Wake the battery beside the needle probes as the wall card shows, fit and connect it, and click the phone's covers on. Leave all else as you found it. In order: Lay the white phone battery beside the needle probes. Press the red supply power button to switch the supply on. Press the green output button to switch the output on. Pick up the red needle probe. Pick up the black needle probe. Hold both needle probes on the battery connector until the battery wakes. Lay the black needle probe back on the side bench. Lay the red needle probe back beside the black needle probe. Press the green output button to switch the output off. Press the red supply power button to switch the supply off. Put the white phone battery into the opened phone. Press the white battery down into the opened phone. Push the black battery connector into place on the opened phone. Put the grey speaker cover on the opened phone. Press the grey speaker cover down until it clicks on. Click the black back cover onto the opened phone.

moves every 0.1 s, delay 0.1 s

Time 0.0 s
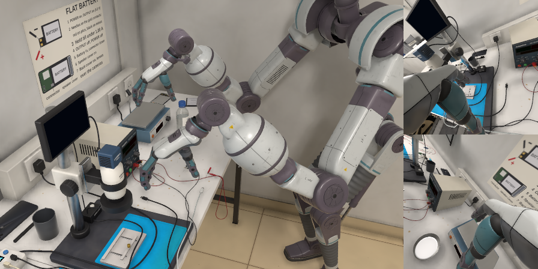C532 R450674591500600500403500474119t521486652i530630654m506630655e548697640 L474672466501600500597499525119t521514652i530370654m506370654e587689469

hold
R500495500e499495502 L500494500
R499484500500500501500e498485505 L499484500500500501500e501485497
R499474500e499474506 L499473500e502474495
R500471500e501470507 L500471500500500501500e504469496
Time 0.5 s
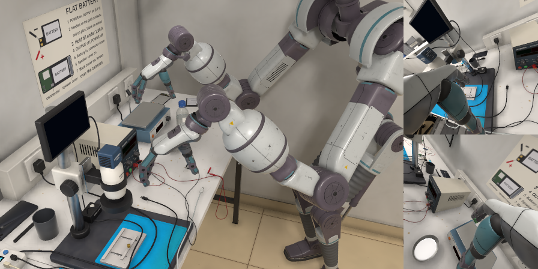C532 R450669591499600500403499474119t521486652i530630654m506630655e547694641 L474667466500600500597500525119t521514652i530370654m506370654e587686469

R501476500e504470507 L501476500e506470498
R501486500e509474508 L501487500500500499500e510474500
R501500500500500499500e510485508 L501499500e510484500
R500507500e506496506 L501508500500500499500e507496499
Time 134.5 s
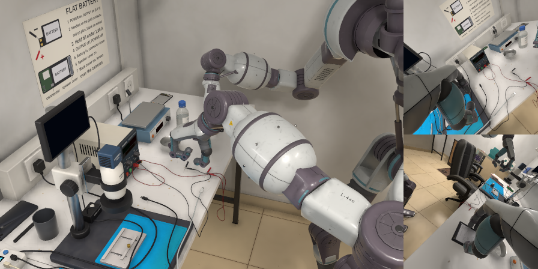C532 R509695582500600500479500402041t521530652i530589654m506593654e611676631 L488663469500600500587500451012t524464634i526419635m509445592e578629364

R509498537501520500500e531503498
R508497538501520500500e528502498
R505496538501519500500e524502496
R502497538501519500500
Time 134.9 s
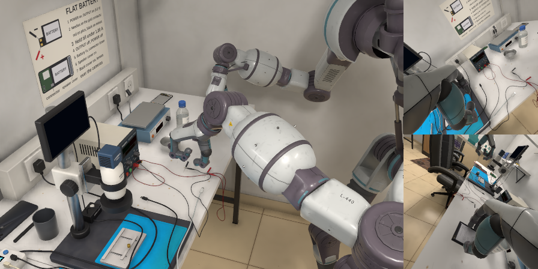C532 R513694598500600499452499412041t521530652i530589654m506593654e625678629 L488663469500600500587500451012t524464634i526419635m509445592e578629364

R501499538501519500500
R498499537501520500500
R495497537501520500500
R491497537500519500500
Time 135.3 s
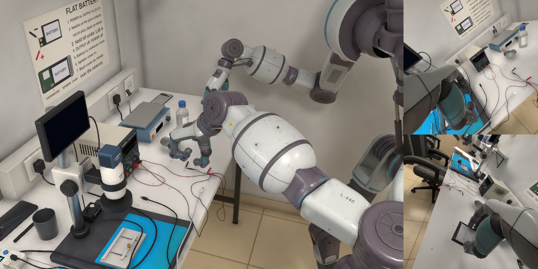C532 R513693614500600500429500430041t521530652i530589654m506593654e632678627 L488663469500600500587500451012t524464634i526419635m509445592e578629364

R488498537501519500500e497504496
R485499537501520500500
R481499536501520500500
R476500537501519500500
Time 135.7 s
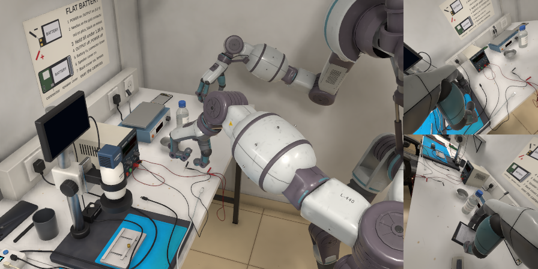C532 R508692630500600499412500453041t521530652i530589654m506593654e631680626 L488663469500600500587500451012t524464634i526419635m509445592e578629364

R473500536501519501500
R469501535501520501500e475502499
R464501535501520500500e470501499
R459502534502519500500e465498501
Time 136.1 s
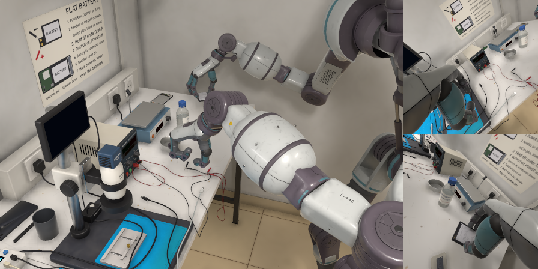C532 R497693645501600499402500480041t521530652i530589654m506593654e623680627 L488663469500600500587500451012t524464634i526419635m509445592e578629364

R455502534502519501500
R454505533502519501500
R452507532502519501500
R451509530502518501500
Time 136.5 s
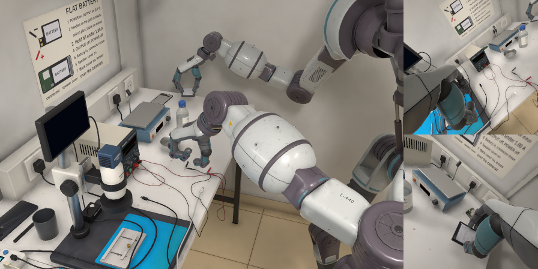C532 R479694660501600499400501508041t521530652i530589654m506593654e608678628 L488663469500600500587500451012t524464634i526419635m509445592e578629364

R450511528502517501500
R450514526502517501500
R450516524502516501500
R454518520503514501500
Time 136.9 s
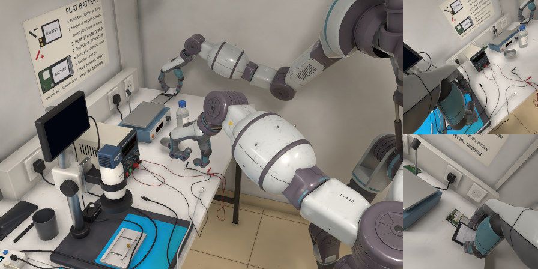C532 R459700673501600499405501533041t521530652i530589654m506593654e588674627 L488663469500600500587500451012t524464634i526419635m509445592e578629364

R460519516503511501500
R476519509502506501500
R490516503502502501500
R499510499
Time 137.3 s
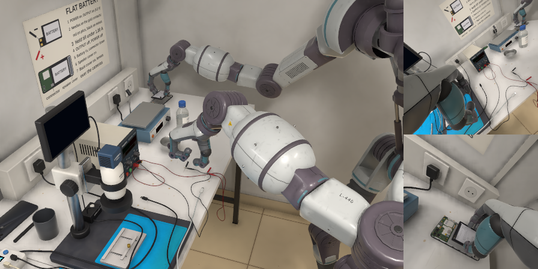C532 R446708679502600500411501545041t521530652i530589654m506593654e573669624 L488663469500600500587500451012t524464634i526419635m509445592e578629364

R500502499
R500499500501500501500
hold
hold
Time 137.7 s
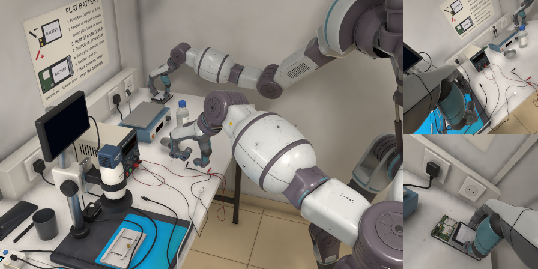C532 R446710679501600502411500545041t521530652i530589654m506593654e573670623 L488663469500600500587500451012t524464634i526419635m509445592e578629364

hold
hold
R501503498
R503505498
hold
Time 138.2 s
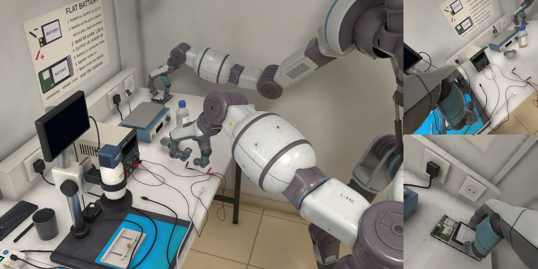C532 R446710679500600502411499545041t521530652i530589654m506593654e573670623 L488663469500600500587500451012t524464634i526419635m509445592e578629364

R501501500
R500501499
R500503499
R500503500
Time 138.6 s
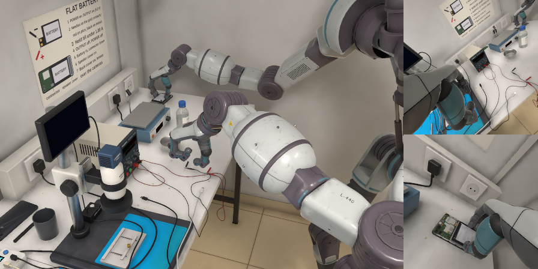C532 R446711678500600502411499545041t521530652i530589654m506593654e574671623 L488663469500600500587500451012t524464634i526419635m509445592e578629364

R500503500
hold
R500502500
hold
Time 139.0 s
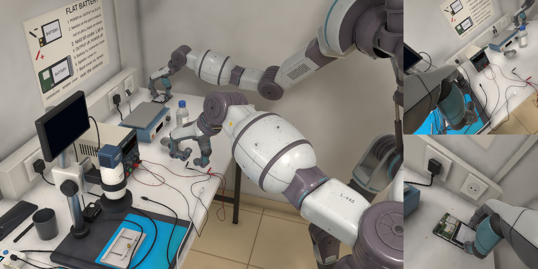C532 R446712678500600502411499545041t521530652i530589654m506593655e574671623 L488663469500600500587500451012t524464634i526419635m509445592e578629364

hold
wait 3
R500500500
R500499500
R500499500502501498500
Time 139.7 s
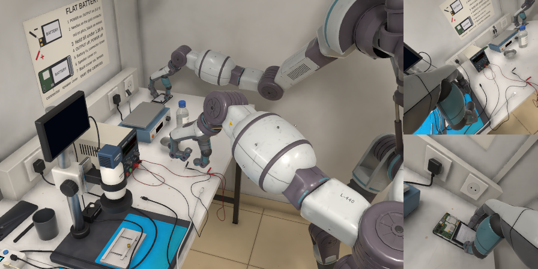C532 R446712678500600502411499545041t521530652i530589654m506593655e574671623 L488663469500600500587500451012t524464634i526419635m509445592e578629364

R499499500503501498500
R499500500503500498500
R500501500
R500501500
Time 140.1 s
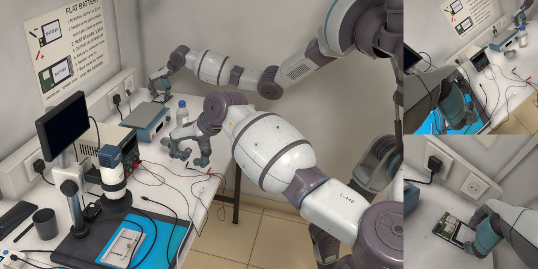C532 R446712678503600505411500545041t521530652i530588654m506593655e574671623 L488663469500600500587500451012t524464634i526419635m509445592e578629364

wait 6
Rt502515496i500491498
Rt501508499i500495500m500495499
R500500500t500498501i500502501m500498500
R500499500t500494501i500504501m500499500
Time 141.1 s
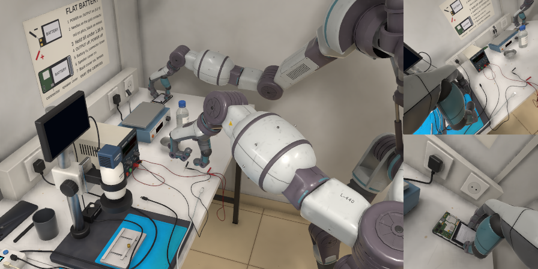C532 R446712678503600505411500545041t521529653i530588654m506593655e574670623 L488663469500600500587500451012t524464634i526419635m509445592e578629364

R500498500t500492501i500506501m499501500
R500497500i500506500
R500496500t500498500i500503500m500501500
R500495500t500497500i500503500m500503500
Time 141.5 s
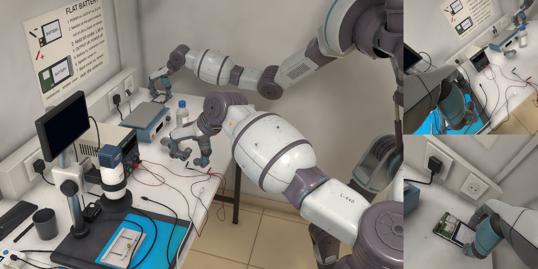C532 R446711678503600505411500545051t521522654i530594655m505593655e574670623 L488663469500600500587500451012t524464634i526419635m509445592e578629364

R500492500t500498500i500501500
R500489500t500496500i500503500m500504500
R500486500t500498500i500501500m500502500
R500485500t500497500i500503500m500503500
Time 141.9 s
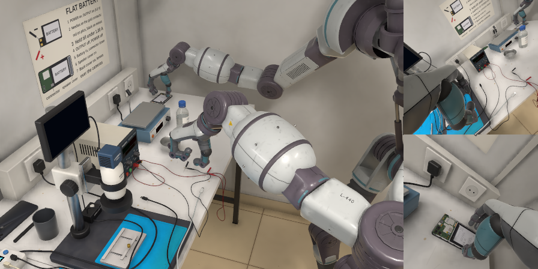C532 R446708678503600505411500545057t521519654i530597655m506597655e574670623 L488663469500600500587500451012t524464634i526419635m509445592e578629364

R500488501
R500494501
R500499500
hold
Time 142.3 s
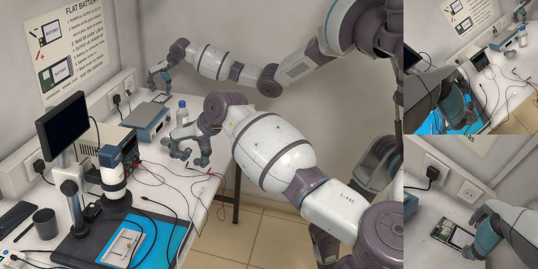C532 R446704678503600505411500545061t521517654i530599655m506599655e573669625 L488663469500600500587500451012t524464634i526419635m509445592e578629364

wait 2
Rt506502500i500505500m500501500
Rt538521498i501523498m500514502
Rt563549483i504551487m500543500
Rt559573461i506559475m500568486
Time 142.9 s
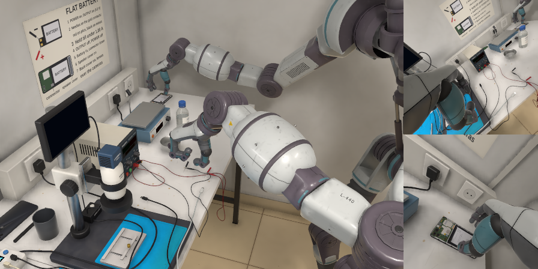C532 R446704678503600505411500545063t547529654i531616654m505609657e573669624 L488663469500600500587500451012t524464634i526419635m509445592e578629364

Rt521582446i505545473m501568471
Rt485566453i503522483m501543473
Rt484533475i502511490
Rt492508495i499501500m500504496
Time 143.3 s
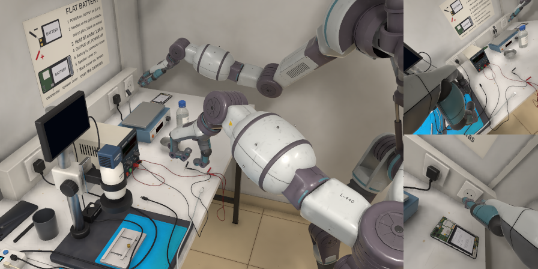C532 R446704678503600505411500545036t582622595i537671626m506686630e573669624 L488663469500600500587500451012t524464634i526419635m509445592e578629364

Rt500489509i492474521m499474519
Rt492473517i488433534m499416525
Rt478458515i492404525m501379485
Rt463450501i497422508m503404448
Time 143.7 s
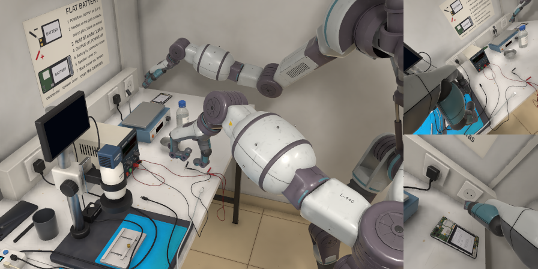C532 R446704678503600505411500545000t572606607i526625654m505624655e573669624 L488663469500600500587500451012t524464634i526419635m509445592e578629364

Rt463456491m502457449
Rt477474491i500487497
Rt488489494i500497499m501498492
Rt497498498i500498499m500500494
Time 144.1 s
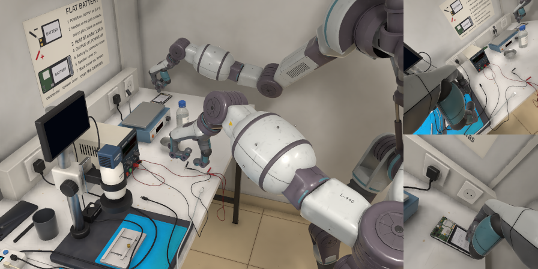C532 R446704678503600505411500545000t533557602i525566655m509554599e573669624 L488663469500600500587500451012t524464634i526419635m509445592e578629364

R503504496t497498498i501494499
R508510489
R511515485i501494499m500500499
R510515486i500498499e512515490
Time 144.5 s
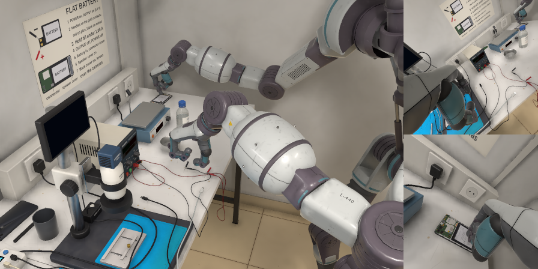C532 R448706675503600505411500545000t530555599i526560654m508554593e575671624 L488663469500600500587500451012t524464634i526419635m509445592e578629364

R507513490i499500500
R503511496
R500509499
R500510500
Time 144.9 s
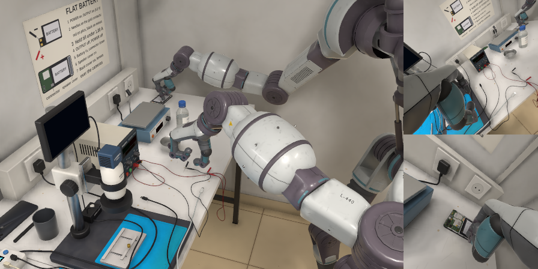C532 R451712672503600505411500545000t529554600i526560654m508554593e579675620 L488663469500600500587500451012t524464634i526419635m509445592e578629364

R500508500i500499500
hold
R501504500
R500498500
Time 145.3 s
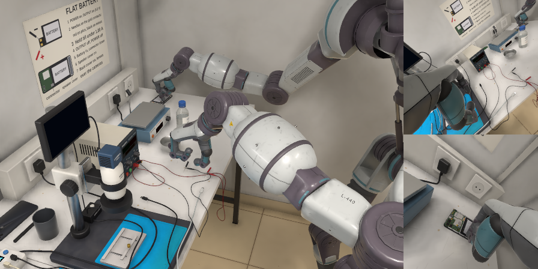C532 R450712672502600506411499545000t529555600i526560654m508554593e579675620 L488663469500600500587500451012t524464634i526419635m509445592e578629364

R500495500i500499500
hold
R499497497
R497500493
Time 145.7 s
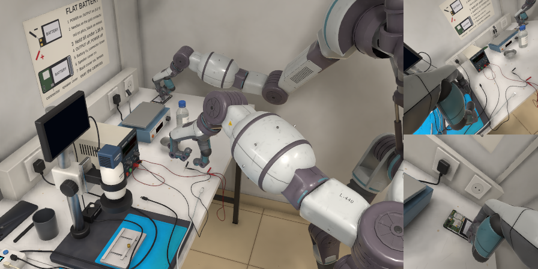C532 R450711672503600505411500545000t529555600i526560654m508554593e579675621 L488663469500600500587500451012t524464634i526419635m509445592e578629364

R496501489
R495501488
R495500488
R495500489
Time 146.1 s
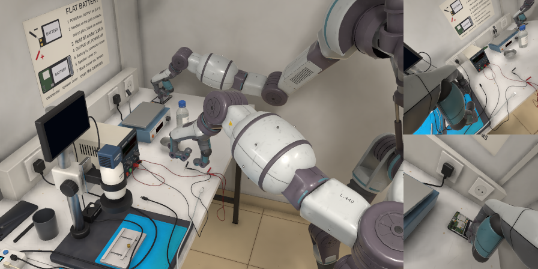C532 R449711668503600505411500545000t529554600i526560654m508554593e578676619 L488663469500600500587500451012t524464634i526419635m509445592e578629364

R496501491
hold
hold
hold
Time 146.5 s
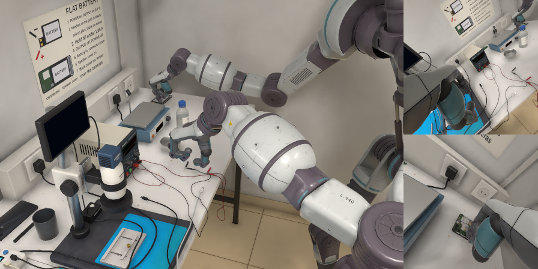C532 R447711665503600505411500545000t529554600i526560654m508554593e577676617 L488663469500600500587500451012t524464634i526419635m509445592e578629364

hold
hold
hold
hold
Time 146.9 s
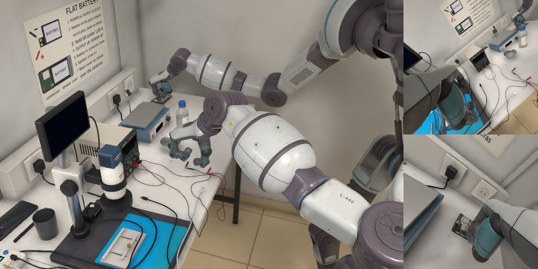C532 R447711665503600505411500545000t529554600i526560654m508554593e577676617 L488663469500600500587500451012t524464634i526419635m509445592e578629364

R499500498
R499499496
R500501496
R500504498
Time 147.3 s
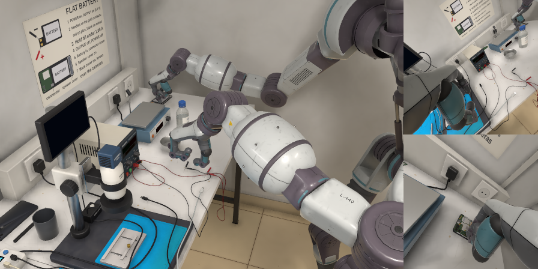C532 R447711664503600505411500545000t529554600i526560654m508554593e577677617 L488663469500600500587500451012t524464634i526419635m509445592e578629364

R500506500
R500505501
R500504500
hold
hold
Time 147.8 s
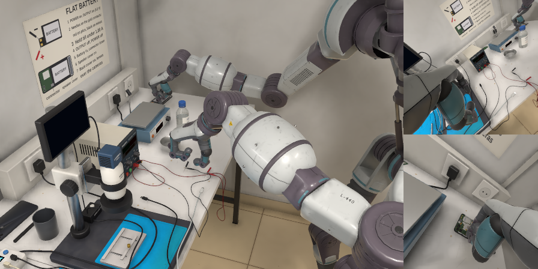C532 R447712664503600505411500545000t529554600i526559653m508554593e577677617 L488663469500600500587500451012t524464634i526419635m509445592e578629364

R501494501
R502484503
R504471510
R507467514
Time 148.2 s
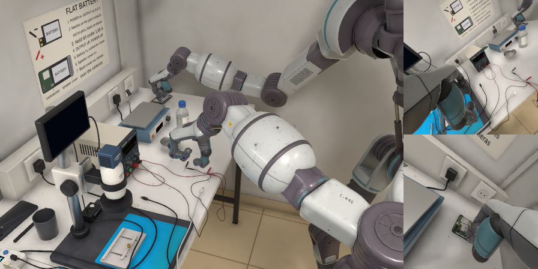C532 R447708665503600505411500545000t529554600i526560654m508554593e577676618 L488663469500600500587500451012t524464634i526419635m509445592e578629364

R506477511
hold
hold
hold
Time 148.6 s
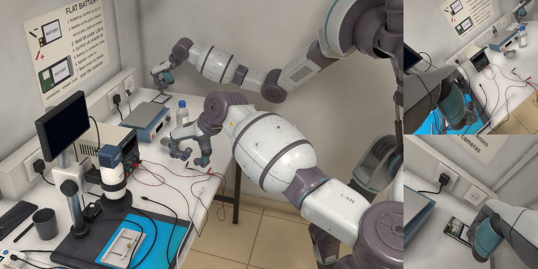C532 R450700668503600505411500545000t529554600i526560654m508554593e577674621 L488663469500600500587500451012t524464634i526419635m509445592e578629364

R499500500
hold
R504499498500499500500 L502500501500499500500
R520496489500494501500 L507502507500492500500
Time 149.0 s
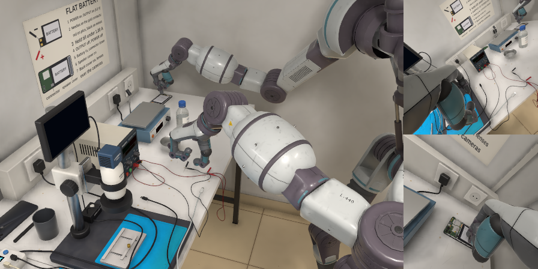C532 R449700668503600505411500545000t529554600i526560654m508554593e577674621 L488663469500600500587500452012t524464634i526419635m509445592e578629364

R537494478500489503500 L513505513500485500500
R547493472500486503500 L517505517500482500500
R548492471500485503500 L518504517499481500500
R547493470499485503500 L517504517499481500500
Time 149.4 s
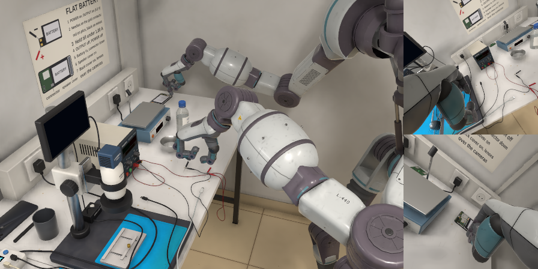C532 R464698659498600507405496531000t529554600i526560654m508554593e592679622 L493664474500600501596500471012t524464634i526419635m509445592e577633367

R546496470499486502500 L516506517499481500500
R546497469499486502500 L516506517499481500500e487512521
R545497468499485502500e548507493 L516505517499481500500e486512523
R545498468498485502500 L517505517499481500500e485514526
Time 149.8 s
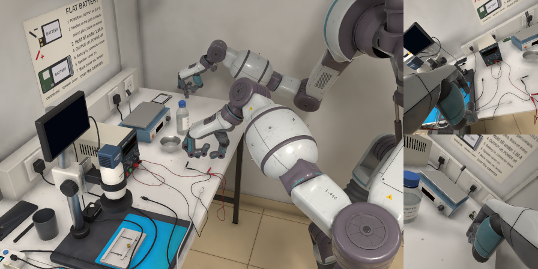C532 R483696645492600506401492510000t529554600i526560654m508554593e614684621 L500667480500600501600500498012t524464634i526419635m509445592e573639374

R545500468498485502500 L516505516499482500500e486515526
R545500467498485502500 L510502511499488500500e490509518
R544500467498485502500
R545501466498486502500
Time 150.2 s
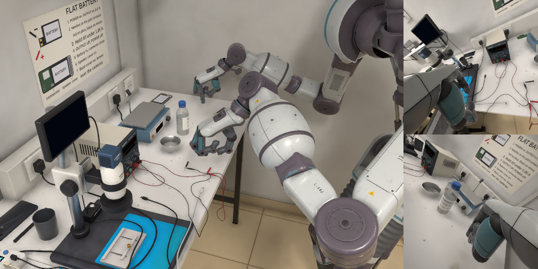C532 R501695631487599503401488489000t529554600i526560654m508554593e635686617 L506668486500600500598500519012t524464634i526419635m509445592e568644384

R544501465497486502500
R543502466497485502500e545495488
R543503467497485502500e543494487
R543504466497486502500
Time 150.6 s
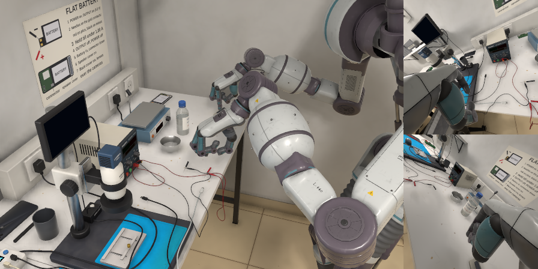C532 R519696616483599498406484469000t529554600i526560654m508554593e654684612 L506668485500600500598500519012t524464634i526419635m509445592e568644384

R543504465497486502500
R542504465497485502500
R542505465497485502500e539487486
R541505464497485502500e538484487 L500501500
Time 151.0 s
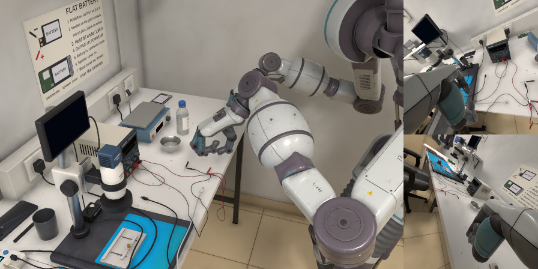C532 R537697601481598492415479451000t529554600i526560654m508554593e673680606 L506668486500600500598500519012t524464634i526419635m509445592e567644384

R541505464497486501500e541471503
R541506464497486501500e540464510
R539507467496487501500e536459517
R524503479497491501500e522471514
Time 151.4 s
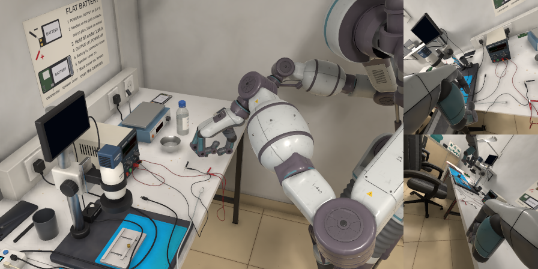C532 R554700586481597485427476436000t529554600i526560654m508554593e690669604 L506668486500600500598500519012t524464634i526419635m509445592e567645384

Re507487509
R500501499
hold
hold
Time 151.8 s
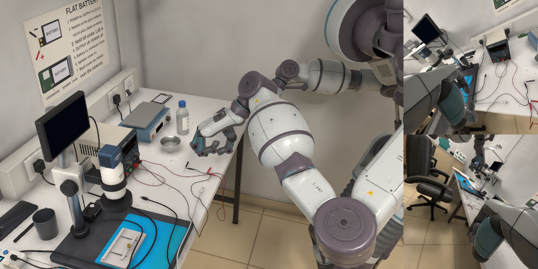C532 R558700582481597483431474433000t529554600i526560654m508554593e695662608 L506668486500600500598500519012t524464634i526419635m509445592e568644384

hold
R501500500
L500499501
hold
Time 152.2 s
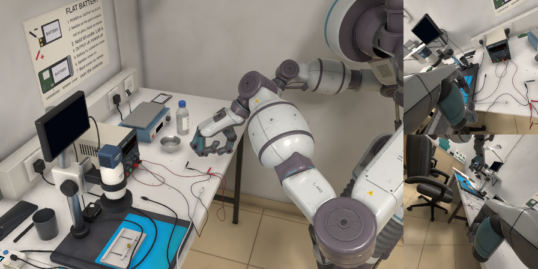C532 R558700582481597482431474433000t529554600i526560654m508554593e695662608 L506668486500600500598500519012t524464634i526419635m509445592e568644384

L500500500
hold
hold
B501500498
B503499492
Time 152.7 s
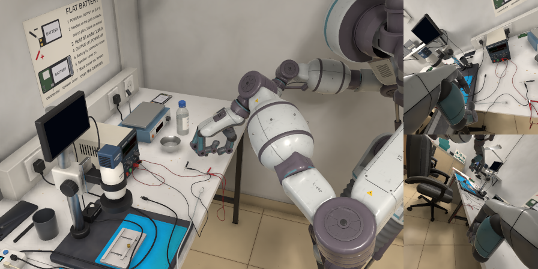C532 R558700582481597482431474433000t529554600i526560654m508554593e695662608 L506668486500600500598500519012t524464634i526419635m509445592e567644384

L500500500 B506499483
B509498473
B512498465
B515497457
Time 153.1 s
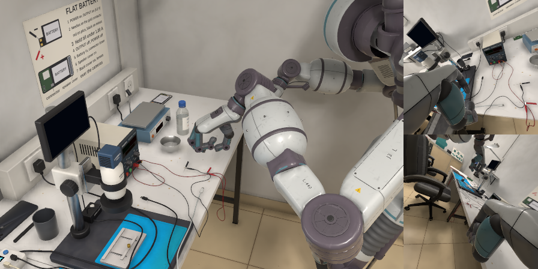C532 R560700586480597483428474436000t529554600i526560654m508554593e698662605 L503668492500600500599500515012t524464634i526419635m509445592e560644388

B518497449
B520496441
B522495435
R500500500 B524494429
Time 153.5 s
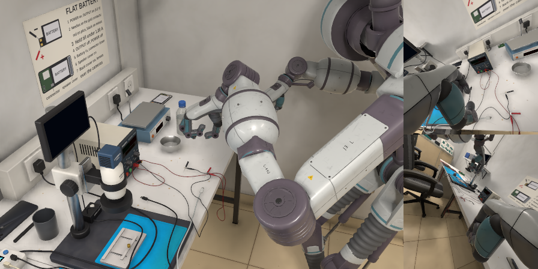C532 R565700597478597486419474447000t529554600i526560654m508554593e705662596 L495668512500600500600500500012t524464634i526419635m509445592e536644401

B526494425
B528494421
B528494418
B529494416
